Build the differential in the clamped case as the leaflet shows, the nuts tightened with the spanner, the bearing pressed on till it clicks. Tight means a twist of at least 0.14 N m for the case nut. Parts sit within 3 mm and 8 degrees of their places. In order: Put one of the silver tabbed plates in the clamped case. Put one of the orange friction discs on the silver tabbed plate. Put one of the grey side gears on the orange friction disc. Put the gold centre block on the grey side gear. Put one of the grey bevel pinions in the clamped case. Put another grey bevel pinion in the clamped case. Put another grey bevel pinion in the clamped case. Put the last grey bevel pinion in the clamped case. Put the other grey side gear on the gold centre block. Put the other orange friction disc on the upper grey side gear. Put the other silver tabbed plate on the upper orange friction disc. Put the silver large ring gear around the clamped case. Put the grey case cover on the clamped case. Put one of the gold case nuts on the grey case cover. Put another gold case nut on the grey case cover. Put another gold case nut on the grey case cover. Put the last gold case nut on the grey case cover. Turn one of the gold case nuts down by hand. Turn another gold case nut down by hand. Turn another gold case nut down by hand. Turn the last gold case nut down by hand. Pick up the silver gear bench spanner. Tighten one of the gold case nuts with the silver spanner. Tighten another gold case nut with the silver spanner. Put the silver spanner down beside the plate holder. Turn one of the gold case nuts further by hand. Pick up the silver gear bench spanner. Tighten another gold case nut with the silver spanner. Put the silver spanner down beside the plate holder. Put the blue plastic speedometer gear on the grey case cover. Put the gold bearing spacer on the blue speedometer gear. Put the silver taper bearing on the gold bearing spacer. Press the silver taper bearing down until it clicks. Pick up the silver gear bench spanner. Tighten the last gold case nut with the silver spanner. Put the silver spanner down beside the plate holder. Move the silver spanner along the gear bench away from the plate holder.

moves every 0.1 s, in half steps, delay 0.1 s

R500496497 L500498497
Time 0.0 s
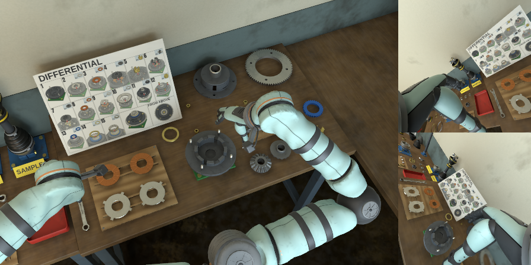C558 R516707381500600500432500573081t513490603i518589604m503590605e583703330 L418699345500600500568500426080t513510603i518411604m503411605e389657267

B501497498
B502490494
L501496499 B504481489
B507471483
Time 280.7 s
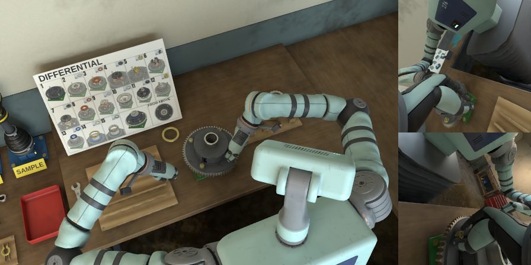C558 R520768398483598512443500418012t513523605i513557606m505536562e610736414 L471757373500599517400500500000t513469605i513452605m506464562e413735310

R511474482499490499500 L557510516500524500500
R515478468499482496500 L578516521500532500500
R510496467499478496500 L589518525500538500500
R503516470497480497500 L591518526500540500500
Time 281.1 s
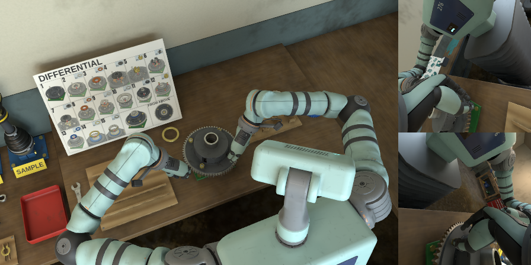C558 R522763393484598510451501413012t513523605i513557606m505536562e609734415 L485760377504599516402500521000t513469605i513452605m506464562e419741328

R500524482497488497500 L575522521501532499500
R499520493499494499500 L554524516501522499500
R499510496 L531524507503512500500
L513522502
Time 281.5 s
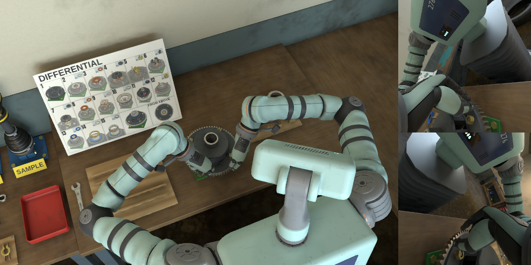C558 R522768390484599507459500409012t513523605i513557606m505536562e607737414 L499766382507599515409500541000t513469605i513452605m506464562e428746340

L503512500
hold
L501498499500500500500
hold
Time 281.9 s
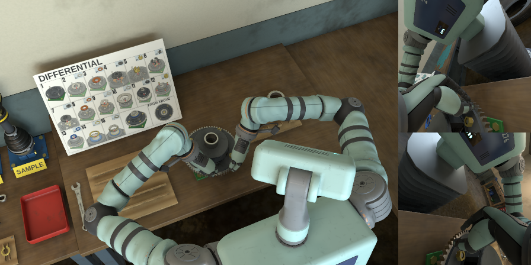C558 R522768390484599507459500409012t513523605i513557606m505536562e607737414 L500769383507598516409500542000t513469605i513452605m506464562e428747340

hold
hold
Rt500505500i500494500
hold
Rt500505500i500494500
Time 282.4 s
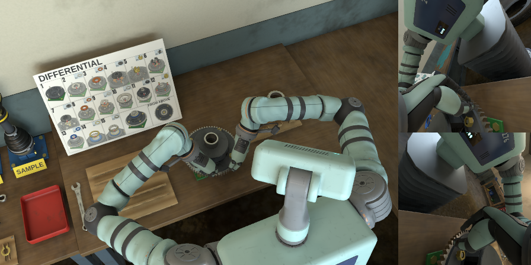C558 R522769390484599507459500409007t513526605i513553606m505536562e607737414 L500769383507598516409500542000t513469605i513452605m506464562e428747340

Rt500503500
Rt500504499i501494499m500500499
Rt500502500i500498500m500501500
R509498522t500502499i500497499 L495496507
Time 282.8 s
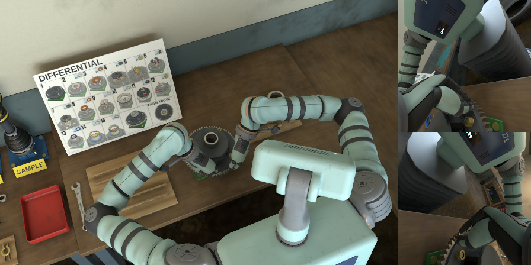C558 R522769390484599507459500409000t513530604i514548605m505536562e607737414 L500769383507599516409500542000t513469605i513452605m506464562e428747340

R522498564t500506498i501494498m500500498 L487496525
R518496565t499500500i500501500m500500501 L480496531e508502509
R496496525m500500501 L473498527
R479498489t500498501 L466498519t495505501
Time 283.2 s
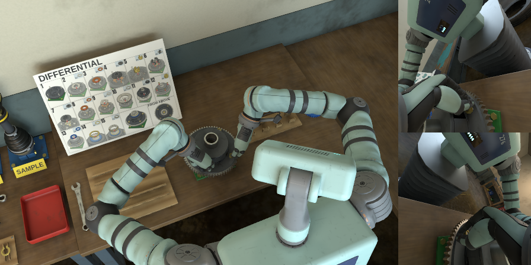C558 R524768400484598507459499409000t513531604i514547605m505537562e609736414 L496768388507599515409500542000t517466604i513452605m506464562e429747341

R479498473 L465498515t494505501
R481498466 L473498506
R479498465i498507502 L487500488t500501500i501512497
R493498474i499503501 L513502475i501515497
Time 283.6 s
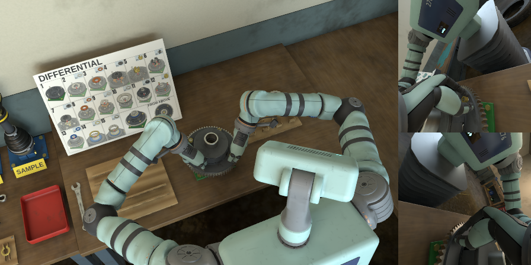C558 R521768394484599507458500409003t516527605i513548605m505537563e605736415 L492768388507599515409500542002t512470605i513447606m505464562e427746339

R513498488t496504499i500501500 L547498471t501499500i501509498
R527498516t496504499i500499500 L550496484i500501500
R531496547t498502500 L521496505i500497501
R516496545t500500501 L490496519
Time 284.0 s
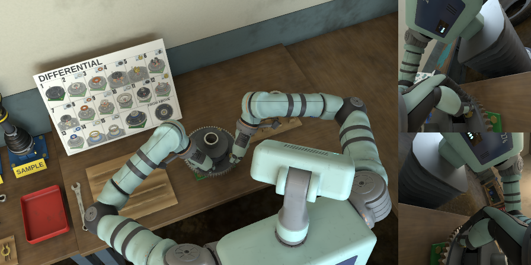C558 R525768398484598507459500409000t512531604i513548605m505537563e610736414 L499768386507599516409500542000t515468604i514454605m505464562e429747341

R489498515t501499500 L472498520
R475498487 L465498518t494504501
R479498473i500501500 L464498516t493505501
R481496466i499507502 L473500506t497502500
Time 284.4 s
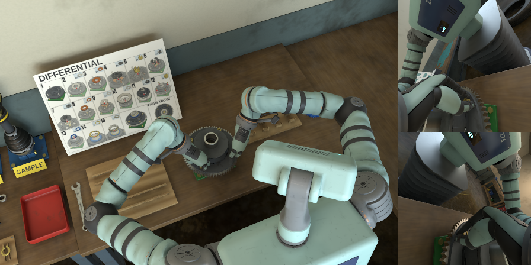C558 R523768398484598507459500409000t513530604i515542603m505537563e607736414 L493768389507599515409500542003t512469605i514442608m505464562e428746340

R478498463i498509502 L487500488t500501500i500511497
R492500473t499502500i499504501 L513500475t501500500i500514497
R513498488t496505499i499500500 L547498471i500508498
R529498517t495504499i500499500 L549496483i500501500
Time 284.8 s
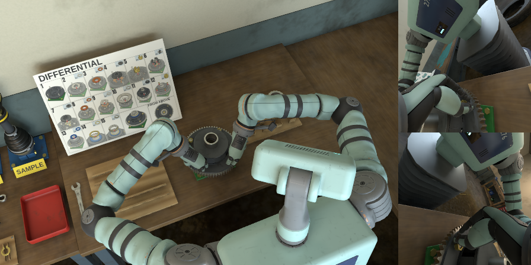C558 R521768393484599507458500409001t514529605i513549606m505537563e607736415 L496769385507598516409500542000t512470605i514454605m505464562e427746339

R531498547t498502500 L519496507i500498501
R516498545 L489498521
R489496515t501499500 L473498521i500498500
R475496487 L465498518t495504501
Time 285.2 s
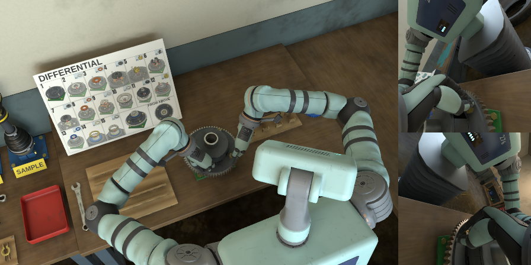C558 R524768400484598507459500409000t512531605i514548605m505537563e609736414 L496768388507599516409500542000t517466604i514452606m505464562e428746341

R479498473 L464498516t494504501
R479496468 L471498507i500504499
R479498465i498507502 L485500486t500501500i500510498e494508487
R493500474 L513500475t501500500i501514497
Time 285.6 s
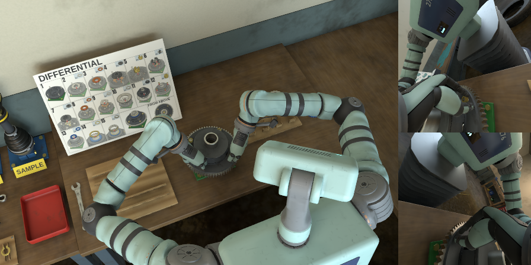C558 R521768394484599507458500409005t516525605i513548605m505537563e605736415 L492768388507599516409500542001t512470605i513448606m505464562e427746339

R513498488t497506499i500501500 L548498473i500507498
R527498516t496507499i500499500 L548496484i500501500
R531498547t498504499 L517496507i499498501
R516498545t499501500 L489498521
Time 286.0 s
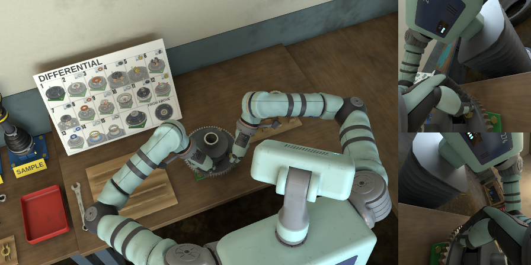C558 R525768398484598507459500409000t512532604i513548606m505537563e610736414 L498768386507599516409500542000t515469605i513453605m505464562e429747341

R489498515t500499500 L473498521i500499500
R477498486 L465498518t494504501
R479496473i500501500 L464498516
R481496466i499506502 L473498506
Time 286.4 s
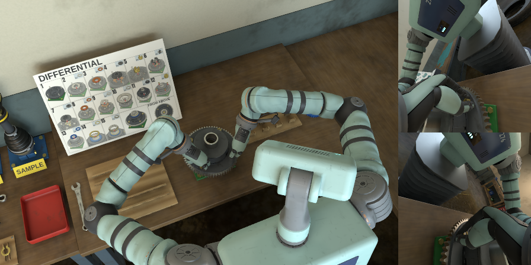C558 R523768398484599507459500409000t512530605i515541603m505537563e607736415 L493768389508599515409500543004t512469605i513442607m505464562e428746340

R478498463i498509502 L485500486t500500499i500512498
R492500473i499504501 L511502477t501500500i501515497
R512498489i500501500 L545498473
R527498516t496504499i500499500 L548496484i500501499
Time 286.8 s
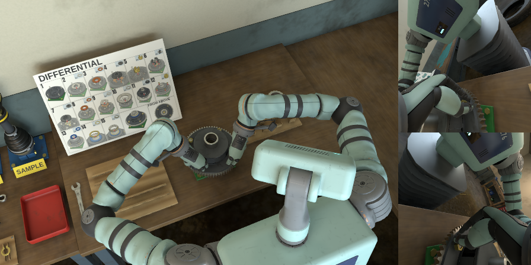C558 R521769393485599507458500409001t514529605i513549606m505537563e607736415 L496769385507598516409500542000t512470605i514455605m505464562e427746340

R531496547 L519496507i499497501
R516498545t500501500 L490496519
R491498516t501500500 L473498521
R478498487t501499500 L465498518t494504501
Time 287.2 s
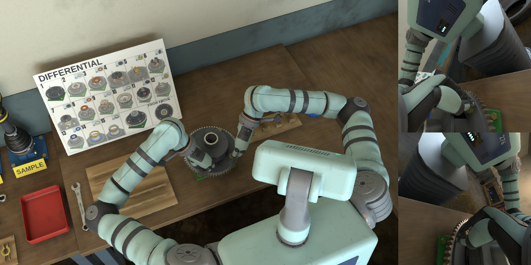C558 R524768400484598507459500409000t512531604i514547605m505537563e609736414 L496768388507599516409500542000t517466604i513452606m505464562e428746341

R479498473 L464498516t493504501
R479496465i499506502 L471500507t497502500i501505498
R478498463i498508502 L485500486t500500499
R491498475i499504501 L511500477t501500500i501515497e499512493
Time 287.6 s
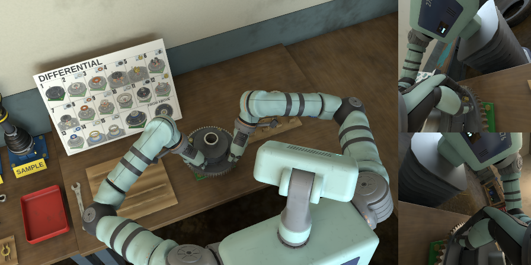C558 R521768394484599507458500409004t516526605i513548606m505537563e605736415 L492768388507599516409500542002t511470605i513447606m505464562e426745339

R513498491t496505499i500501500 L545498473i501509498
R527498516i500499500 L548498484t501500500i500501500
R533496546 L519496507
R516498545 L490496519
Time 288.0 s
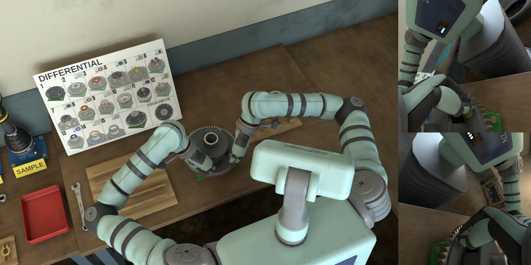C558 R525768398484598507459500409000t512531604i513548606m505537563e610736414 L498768386507599516409500542000t515469604i514453605m505464562e429747341

R489498515t500499500 L473498521i500498500
R477498486 L464498519t495504501
R479498473 L464498516t493504501
R479496468i499506501 L473498506t497501500
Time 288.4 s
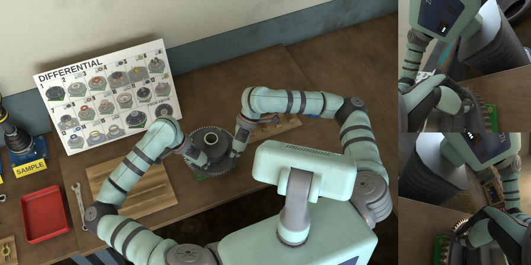C558 R523768398484598507459500409000t512530604i515542604m505537563e607736415 L493768389507599515409500543003t513469604i513442607m505464562e428746340

R479498465i498508502 L485500486t500496499i500514497m500500499
R492498473t500503500 L511500477t502494498i501516496m500500497
R513498488t497507499i500501501 L547498471i501510497
R527498516t496507499i500499500 L549496483t500503501i499498501m500500502
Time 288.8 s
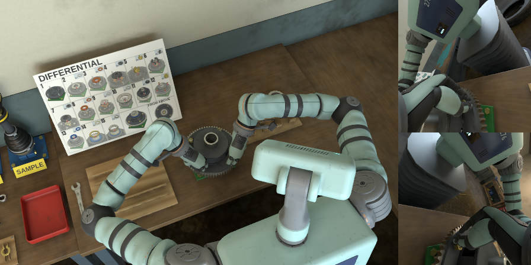C558 R521768393485599507458500409003t514528605i513549606m505537563e607736415 L496769385507598516409500542000t513466603i514456604m506464560e427746340

R530498546t498504499 L519496507i499496502m500500502
R514498546t500500499 L489498521
R491498516t500499500 L471498521i500499500m500500501
R477498486 L464498519t495506502
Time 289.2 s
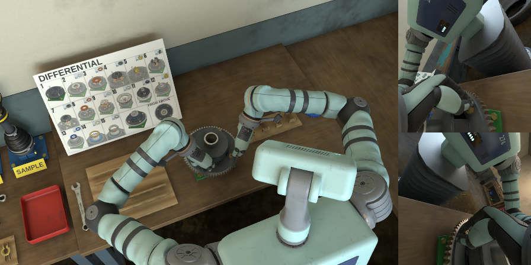C558 R524768400484598507459500409000t512531604i513548606m505537563e609736414 L496768388507599516409500542000t518464603i513452606m506464562e428746341

R477498472t500499500 L464498516t493507502
R481496466i499507502 L473500506t497503501i500505499
R479498465i498509503 L487500488t500501500i500511498
R490498474i499504501 L511500477t501499500i501514497
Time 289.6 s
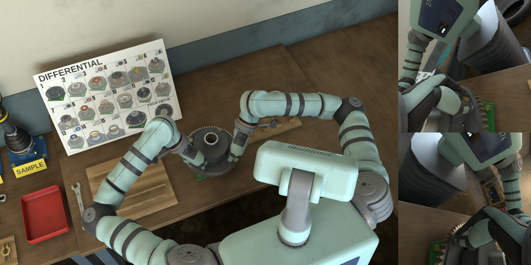C558 R521768394484599507458500409005t515526605i513548606m505537563e605736415 L492768388507599516409500542002t512471605i513447607m506464563e426745339

R513498488t497506499i500501500 L545500473i501510497e514518509
R527498516t496506499i500499500 L548498484i500501500
R530496546 L518496505i499497501
R516498545t500501500i500499500 L490496519
